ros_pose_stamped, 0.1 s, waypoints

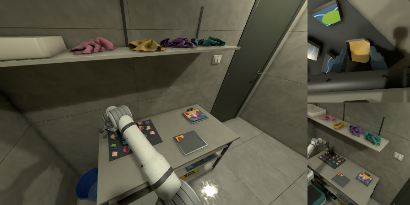R 711 216 50, 0 0 -100, 71 71 0, 45. Base. Camera 6 116 824, 76 -32 -56, -39 -92 0
pose: {position: {x: 0.7111, y: 0.2161, z: 0.0498}, orientation: {x: 0.382, y: 0.924, z: 0.002, w: 0.002}}
gripper: {position: 0.0448}
base: {forward: 0.0000, left: 0.0000, turn_left: 0.000}

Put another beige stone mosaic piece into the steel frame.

pose: {position: {x: 0.7023, y: 0.1929, z: 0.0587}, orientation: {x: 0.343, y: 0.939, z: 0.001, w: 0.001}}
gripper: {position: 0.0379}
base: {forward: 0.0001, left: 0.0000, turn_left: 0.000}
